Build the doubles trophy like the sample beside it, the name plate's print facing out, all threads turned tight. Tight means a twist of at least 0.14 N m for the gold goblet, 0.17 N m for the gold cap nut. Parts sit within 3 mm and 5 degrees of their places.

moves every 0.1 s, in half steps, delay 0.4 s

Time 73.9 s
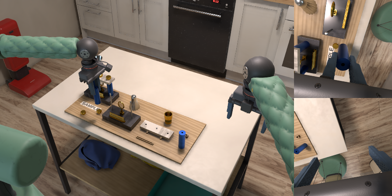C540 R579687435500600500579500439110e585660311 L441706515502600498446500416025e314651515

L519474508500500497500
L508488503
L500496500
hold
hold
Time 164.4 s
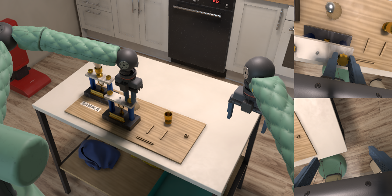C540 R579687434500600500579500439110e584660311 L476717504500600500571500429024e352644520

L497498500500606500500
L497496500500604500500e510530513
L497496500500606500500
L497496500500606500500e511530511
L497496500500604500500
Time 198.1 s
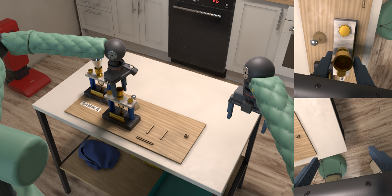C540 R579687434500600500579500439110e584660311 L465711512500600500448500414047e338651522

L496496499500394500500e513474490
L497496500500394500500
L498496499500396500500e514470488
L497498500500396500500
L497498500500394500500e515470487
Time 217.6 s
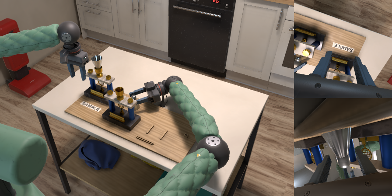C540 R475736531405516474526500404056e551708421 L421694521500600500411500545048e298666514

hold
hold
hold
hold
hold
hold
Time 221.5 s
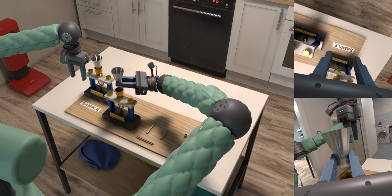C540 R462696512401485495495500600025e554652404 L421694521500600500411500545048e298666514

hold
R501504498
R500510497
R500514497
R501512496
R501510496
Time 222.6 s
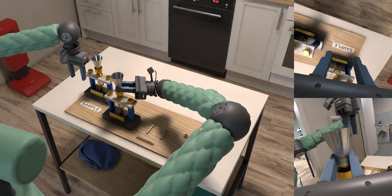C540 R461701512401485495495500600025e555656406 L421694521500600500411500545048e298666514

hold
R502496497500500500503
hold
R500498497500500500503
hold
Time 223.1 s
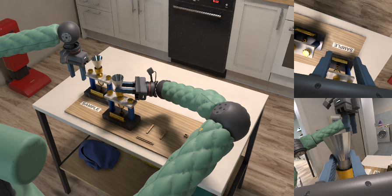C540 R461702512401485495495500600030e555656406 L421694521500600500411500545048e298666514

R500498497502500501503
hold
hold
hold
hold
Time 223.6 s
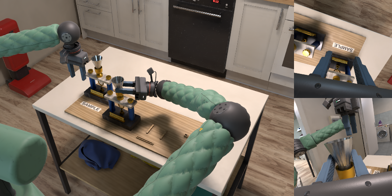C540 R461702512401484495495500600039e555656406 L421694521500600500411500545048e298666514

hold
hold
R500496497500500500527
hold
hold
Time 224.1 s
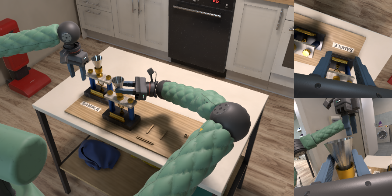C540 R461702512401484495495500600039e555656406 L421694521500600500411500545048e298666514

R501498496
hold
hold
hold
hold
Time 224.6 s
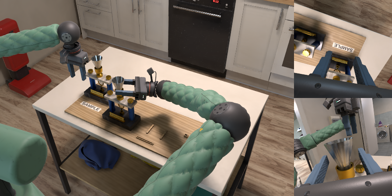C540 R461702512401484495495500600066e555656406 L421694521500600500411500545048e298666514

hold
hold
R526494500e498506506
R551492499e504508498
R568490500e516522492
R577490502e529544485
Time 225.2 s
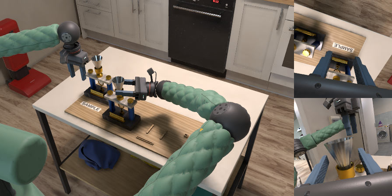C540 R461702512401484495495500600066e555656406 L421694521500600500411500545048e298666514

R577490502e527544488
R576492500e516530492
R557490501
R537492498
R518494496
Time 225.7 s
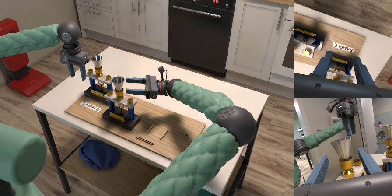C540 R477700513401484495495500600066e561661400 L421694521500600500411500545048e298666514

hold
hold
hold
hold
hold
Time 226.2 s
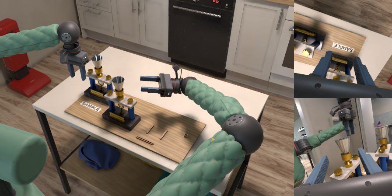C540 R489699513401484495495500600066e563662398 L421694521500600500411500545048e298666513

hold
hold
hold
hold
hold
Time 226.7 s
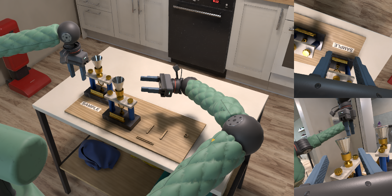C540 R489699513401484495495500600066e563662398 L421694521500600500411500545048e298666514

hold
hold
hold
hold
hold
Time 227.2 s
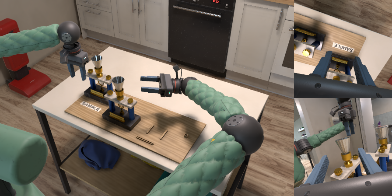C540 R489699513401484495495500600066e563662398 L421694521500600500411500545048e298666514

done
